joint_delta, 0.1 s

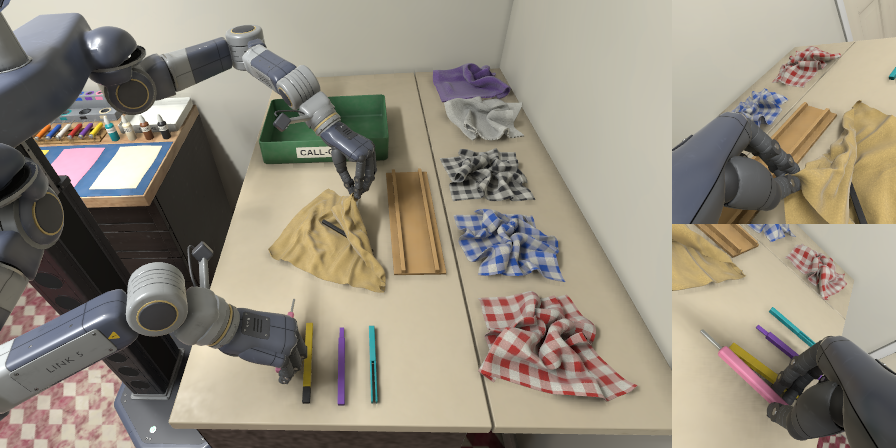R joints 83 78 -84 112 69 -65 23, 461 -317 40, 0 4 -100, 99 11 0, 5, tips 17 37 125, 22 59 126, 4 56 126, -12 51 122, -28 53 109. L joints 36 89 -88 91 72 -45 36, 581 29 89, 9 -25 -96, -86 46 -20, 0, tips 17 -40 125, 23 -53 127, 8 -50 126, -12 -47 122, -27 -49 109. Torso joints 561. Base. Camera 602 -637 641, -7 71 -70, 100 4 -7

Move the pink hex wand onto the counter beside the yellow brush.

R541498492487546521405495t498524490i498485494m500492496r500497499l500500500 L500499500500500501499501t504460477i496526487m497511494r500499499l500500500
